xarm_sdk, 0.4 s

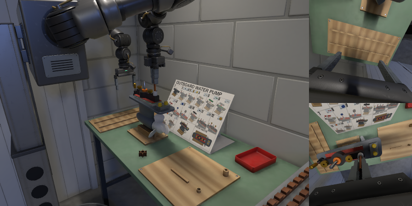R 452 -128 320, 0 0 -100, 3 -100 0, 9. L 469 250 213, 0 0 -100, -100 -4 0, 110. Base. Camera -77 -959 560, 50 80 -34, 84 -54 -3
right.set_servo_cartesian([452.2, -127.8, 320.4, -179.9, -0.2, 1.8])
right.set_gripper_position(71)
left.set_servo_cartesian([468.8, 249.9, 212.5, -180.0, -0.2, -88.0])
left.set_gripper_position(850)
base.move(0.0, 0.0, 0.0)

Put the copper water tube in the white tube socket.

right.set_servo_cartesian([451.9, -127.2, 315.1, -179.9, -0.1, 1.8])
right.set_gripper_position(163)
left.set_servo_cartesian([468.7, 249.6, 212.7, -180.0, -0.2, -88.0])
